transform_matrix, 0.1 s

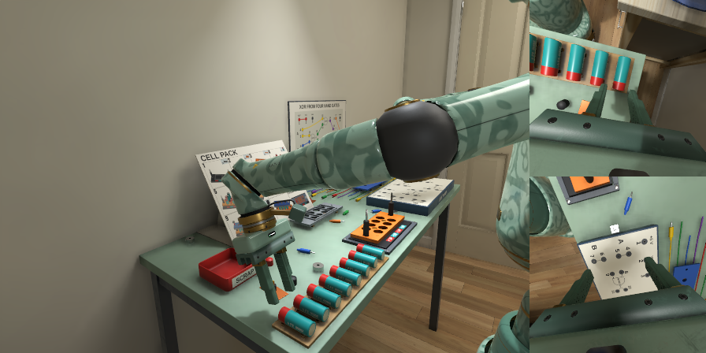R 422 -302 154, 0 0 -100, 99 -12 0, 92. L 484 445 63, -34 4 -94, 12 99 -1, 38. Base. Camera 223 840 388, 57 -79 -22, -82 -57 -5
right matrix: 0.116 0.993 0.004 0.422 0.993 -0.116 0.000 -0.302 0.000 0.004 -1.000 0.154; gripper: 0.092
left matrix: -0.932 0.122 -0.342 0.484 0.116 0.993 0.037 0.445 0.344 -0.006 -0.939 0.063; gripper: 0.038
base: 0.000 0.000 0.000

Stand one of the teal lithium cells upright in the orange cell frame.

left matrix: -0.933 0.121 -0.338 0.482 0.116 0.993 0.036 0.446 0.340 -0.005 -0.940 0.060
